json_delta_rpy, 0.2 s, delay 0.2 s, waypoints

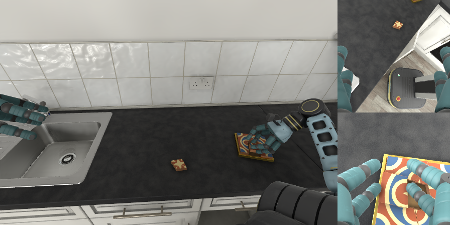R 256 -592 61, 42 48 -77, 76 -65 1, 32, tips 19 -24 131, 19 24 131, -19 25 131, -19 -25 131. L 518 22 310, -21 -75 -63, -94 -3 34, 112, tips 19 66 131, 19 -66 131, -19 -66 131, -19 66 131. Base. Camera 123 -55 520, 65 -49 -58, -60 -80 0

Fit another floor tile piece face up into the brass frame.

{"right": {"position": {"x": -1.7, "y": -1.6, "z": -3.9}, "rotation": {"roll": -0.3, "pitch": 0.1, "yaw": 0.2}, "index": {"index_x": 0.0, "index_y": 0.5, "index_z": -0.1}, "middle": {"middle_x": 0.0, "middle_y": -15.0, "middle_z": -4.0}, "ring": {"ring_x": 0.0, "ring_y": 14.3, "ring_z": -4.0}}, "left": {"position": {"x": 0.0, "y": 0.5, "z": 0.1}, "rotation": {"roll": 0.0, "pitch": -0.1, "yaw": 0.0}}, "base": {"forward": -0.1, "left": 0.1, "turn_left": 0.0}}
